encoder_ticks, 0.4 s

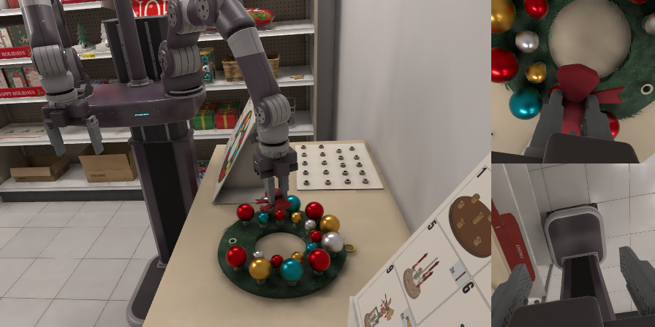R joints -29 5 34 104 0 37 29, 349 -28 262, 0 0 -100, 0 -100 0, 94. L joints 41 39 32 78 0 31 -17, 388 474 129, 0 1 -100, 41 -91 -1, 23. Torso joints 819. Base. Camera 1136 501 616, -88 -12 -46, -9 99 -8
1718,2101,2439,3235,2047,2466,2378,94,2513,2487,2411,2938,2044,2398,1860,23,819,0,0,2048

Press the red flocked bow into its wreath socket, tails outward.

1718,2101,2439,3235,2048,2466,2378,94,2410,2499,2408,2929,2049,2403,1755,0,819,0,0,2048
